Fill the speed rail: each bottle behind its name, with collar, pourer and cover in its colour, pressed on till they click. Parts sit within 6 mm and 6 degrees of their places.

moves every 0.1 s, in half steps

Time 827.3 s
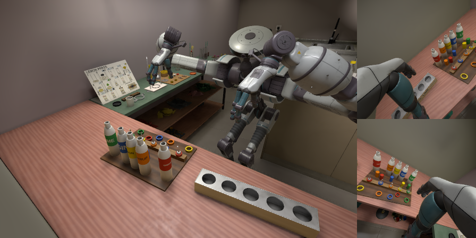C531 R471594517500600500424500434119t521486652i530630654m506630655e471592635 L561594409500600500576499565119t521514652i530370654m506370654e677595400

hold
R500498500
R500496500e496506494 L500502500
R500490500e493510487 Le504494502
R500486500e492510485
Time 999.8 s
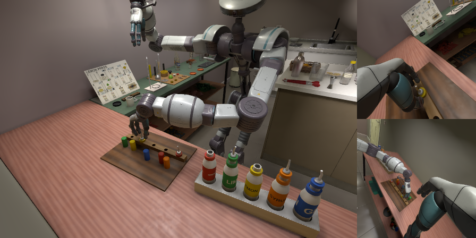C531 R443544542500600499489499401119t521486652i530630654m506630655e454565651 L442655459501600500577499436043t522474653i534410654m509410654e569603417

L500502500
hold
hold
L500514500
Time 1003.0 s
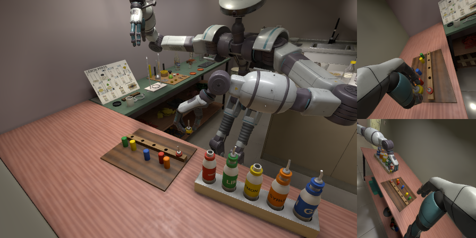C531 R443544542500600499489499401119t521486652i530630654m506630655e454565652 L509621423500600499600500490026t522465653i533418655m508419655e642583395

L590464447501476498500e598460509
L588464446501476498500e598458514
L586464445501476498500e596460519
L586466445501476498500
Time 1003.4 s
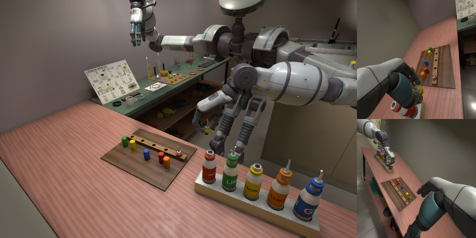C531 R443544542500600499489499401119t521486652i530630654m506630655e454565652 L528614412500600500600500508026t522465653i533418655m508419655e663575399

L585466442499476497500
L582466439498476499500
L580464435500476500500
L577464431501476498500
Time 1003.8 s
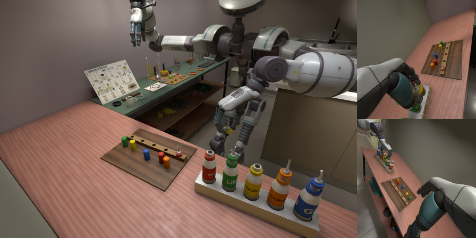C531 R443544542500600499489499401119t521486652i530630654m506630655e454565652 L546606399500600500597500526026t522465653i533418655m508419655e682568406

L571464426501476498500
L562464421500476500500
L551468412500476500500
L537474404498476499500
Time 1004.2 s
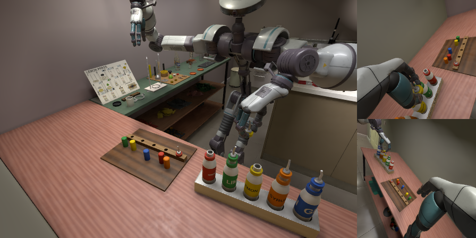C531 R443544542500600499489499401119t521486652i530630654m506630655e454565652 L559599382500600500590500543025t522465653i533418655m508419655e693563412

L522488403499476497500
L510510409501478498500
L504540430
L502560456497496501500
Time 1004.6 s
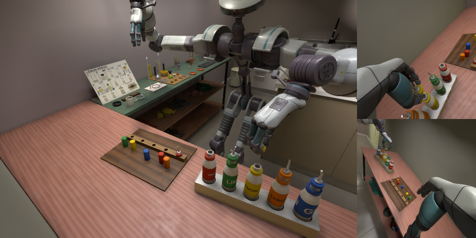C531 R443544542500600499489499401119t521486652i530630654m506630655e454565652 L562603365501600501585499553025t522465653i533418655m508419655e692563411

L501560480
L501544494
L500522500
L499508502
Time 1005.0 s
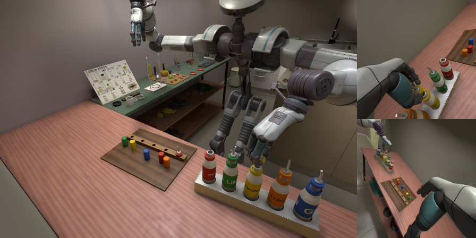C531 R443544542500600499489499401119t521486652i530630654m506630655e454565652 L562611363500600500584500554025t522465653i533418655m508419655e692564411

hold
hold
L499502502497498496500
L499504502494498495500
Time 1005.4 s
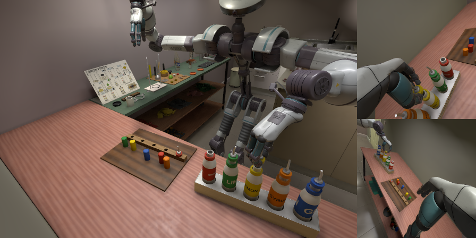C531 R443544542500600499489499401119t521486652i530630654m506630655e454565652 L562611363502600499584499554025t522465653i533418655m508419655e692565411

L497512501496500496500
L497520501
L500528500
L500530500
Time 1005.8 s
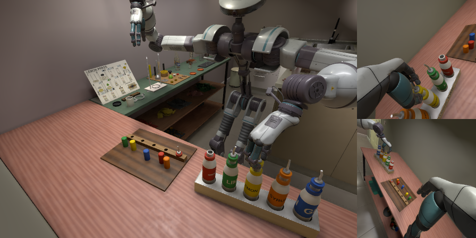C531 R443544542500600499489499401119t521486652i530630654m506630655e454565652 L562615363503600497584498554025t522465653i533418655m508419655e692565411

L500520500
L500506500
hold
hold
L500516500t502485496i499507498m500507497
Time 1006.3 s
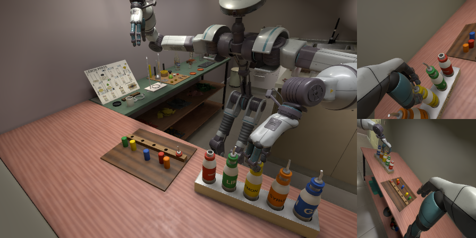C531 R443544542500600499489499401119t521486652i530630654m506630655e454565652 L562617363503600497584499554025t522465653i533418655m508419654e692566411

L500530500t503473491i499513496m500513494
L500538500t505462485i498518494m500518492
L501544498t504462485i498519494
L499544497
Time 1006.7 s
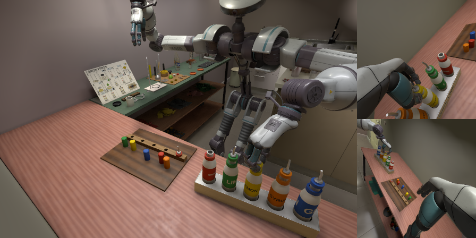C531 R443544543500600499489499401119t521486652i530630654m506630655e455565652 L562618364502600496584500554023t522464652i534419654m509420653e692566411

L499540497
L499524497
L501506498500500500500
L499496497
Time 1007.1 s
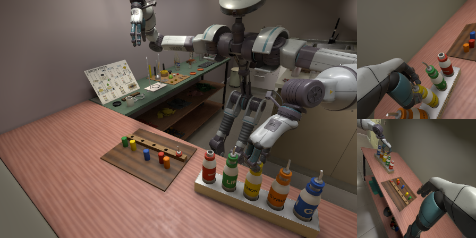C531 R443544543500600499489499401119t521486652i530630654m506630655e454565652 L562618363502600496584500554023t522464652i534419654m509420653e692566411

L500490500
L499488502
hold
hold
